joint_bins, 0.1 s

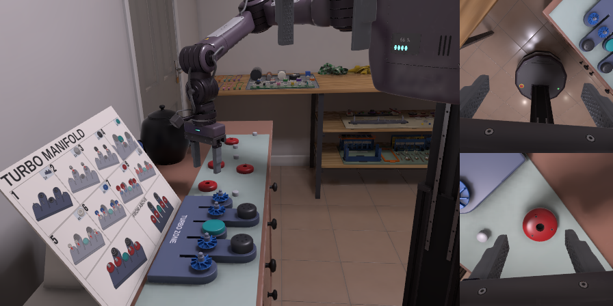R joints 84 83 -104 105 -69 -6 96, 389 -426 74, 2 1 -100, 25 -97 -1, 66. L joints 147 9 -131 83 -73 59 151, 505 85 436, 0 0 -100, 0 -100 0, 110. Torso joints 873. Camera 861 425 475, -51 -79 -35, -83 56 -5

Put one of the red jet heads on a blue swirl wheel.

125 127 127 126 133 127 127 154 128 128 128 128 128 128 128 255 128
